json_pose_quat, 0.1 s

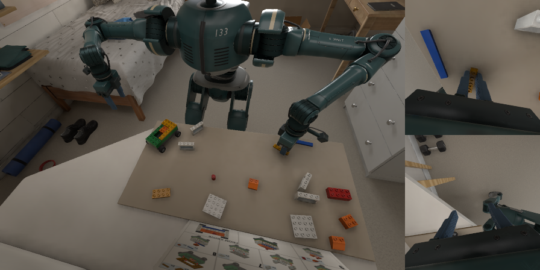R 292 -360 130, 0 0 -100, -99 -14 0, 70. L 283 362 22, 0 0 -100, 90 -43 0, 15. Base. Camera 744 225 653, -56 -25 -79, -32 95 -7
{"right": {"position": [0.292, -0.360, 0.130], "rotation": [0.002, 0.757, -0.654, 0.001], "gripper": 0.070}, "left": {"position": [0.283, 0.362, 0.022], "rotation": [0.000, -0.845, -0.534, -0.001], "gripper": 0.015}, "base": [0.000, 0.000, 0.000]}

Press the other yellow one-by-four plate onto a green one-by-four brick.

{"right": {"position": [0.292, -0.360, 0.131]}, "left": {"rotation": [0.000, -0.845, -0.534, -0.002], "gripper": 0.000}}
